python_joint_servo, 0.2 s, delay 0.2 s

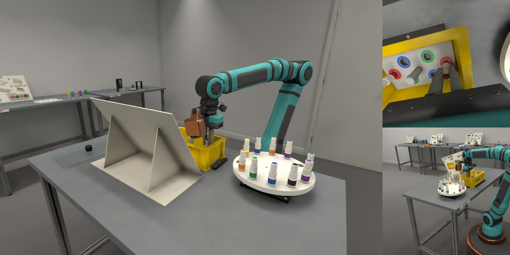R joints 30 -26 125 0 81 -22, 349 -164 81, 0 0 -100, 14 99 0, 15. Camera 1023 133 386, -83 -46 -31, -49 87 0
arm.servo_j([0.518, -0.451, 2.176, 0.000, 1.415, -0.379])
arm.gripper.move(0.015)

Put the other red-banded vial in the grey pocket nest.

arm.servo_j([0.518, -0.451, 2.190, 0.000, 1.401, -0.379])
arm.gripper.move(0.000)
